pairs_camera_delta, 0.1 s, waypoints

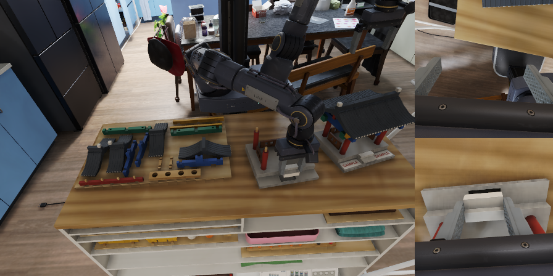R 263 97 734, 7 73 68, -99 14 -5, 49. L 564 -316 811, 8 73 68, -99 15 -5, 110. Base. Camera 650, -8 -73 -68

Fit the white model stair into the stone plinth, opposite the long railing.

R: position x=+1 y=+11 z=+11 rotation rx=+0.0 ry=+0.1 rz=+0.0 grip=-10 | L: position x=+0 y=+0 z=+0 rotation rx=+0.0 ry=+0.0 rz=+0.0 | base forward=+0 left=+1 turn_left=+0.1
